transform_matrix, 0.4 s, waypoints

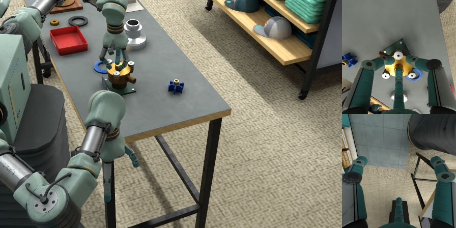R 386 -235 190, 0 0 -100, 0 100 0, 142, tips 0 -82 147, 71 41 147, -71 41 147. L 368 373 136, 0 0 -100, -92 -38 0, 27, tips 0 26 146, 17 -10 145, -17 -10 145. Base. Camera 478 -1132 1162, 6 76 -64, 100 -3 5
right matrix: -1.000 0.000 -0.002 0.386 0.000 1.000 0.000 -0.235 0.002 0.000 -1.000 0.190; gripper: 0.142; thumb: 0.000 -0.082 0.147; index: 0.071 0.041 0.147; middle: -0.071 0.041 0.147
left matrix: 0.381 -0.925 0.000 0.368 -0.925 -0.381 -0.001 0.373 0.001 0.000 -1.000 0.136; gripper: 0.027; thumb: 0.000 0.026 0.146; index: 0.017 -0.010 0.145; middle: -0.017 -0.010 0.145
base: 0.000 0.000 0.000

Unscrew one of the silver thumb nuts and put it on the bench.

right matrix: -1.000 0.000 -0.001 0.386 0.000 1.000 0.001 -0.235 0.001 0.001 -1.000 0.190
left matrix: 0.377 -0.926 0.007 0.368 -0.926 -0.377 0.003 0.373 0.000 -0.007 -1.000 0.135; gripper: 0.034; thumb: 0.000 0.025 0.147; index: 0.022 -0.013 0.147; middle: -0.022 -0.013 0.147
